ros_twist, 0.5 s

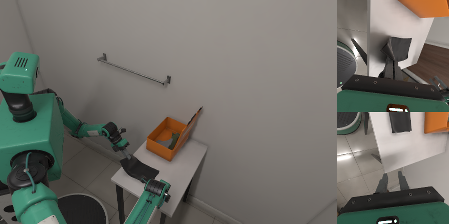R 558 -309 160, 33 28 -90, 68 59 43, 30. L 460 30 86, 41 -48 -77, 50 -59 64, 3. Base. Camera 319 -752 1063, 34 72 -61, 93 -35 10

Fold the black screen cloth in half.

right_twist: {linear: {x: 0.000, y: 0.000, z: 0.000}, angular: {x: 0.00, y: 0.00, z: 0.00}}
right_gripper: {position: 0.030}
left_twist: {linear: {x: 0.061, y: -0.068, z: 0.038}, angular: {x: 0.51, y: 0.44, z: -0.01}}
left_gripper: {position: 0.004}
cmd_vel: {linear: {x: 0.000, y: 0.000}, angular: {z: 0.000}}
